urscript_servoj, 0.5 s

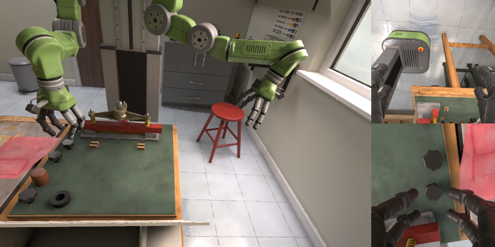R joints -11 -53 78 75 135 127 -113, 351 -146 86, -1 0 -100, -19 -98 0, 40, tips 19 -28 147, 18 28 146, -18 27 147, -18 -27 146. L joints 67 -25 90 31 122 158 -131, 246 475 130, 2 -38 -93, 100 3 0, 126, tips 18 74 147, 18 -74 147, -18 -74 147, -18 74 147. Torso joints 717. Base. Camera 872 153 487, -82 13 -55, 7 99 12
servoj([-0.1843, -0.9220, 1.3688, 1.3151, 2.3581, 2.2121, -1.9770]) # right
rq_move(174) # right
set_thumb([0.019, -0.028, 0.147]) # right
set_index([0.018, 0.028, 0.146]) # right
set_middle([-0.018, 0.027, 0.147]) # right
set_ring([-0.018, -0.027, 0.146]) # right
servoj([1.1615, -0.4343, 1.5794, 0.5441, 2.1242, 2.7611, -2.2780]) # left
rq_move(0) # left
set_thumb([0.018, 0.074, 0.147]) # left
set_index([0.018, -0.074, 0.147]) # left
set_middle([-0.018, -0.074, 0.147]) # left
set_ring([-0.018, 0.074, 0.147]) # left
set_torso([0.717])
set_base([0.000, 0.000, 0.0000])

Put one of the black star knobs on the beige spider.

servoj([-0.1751, -0.8889, 1.2911, 1.3138, 2.4152, 2.1216, -1.9489]) # right
rq_move(173) # right
set_thumb([0.019, -0.029, 0.146]) # right
set_middle([-0.018, 0.028, 0.146]) # right
set_ring([-0.018, -0.027, 0.147]) # right
set_base([0.000, 0.000, -0.0002])
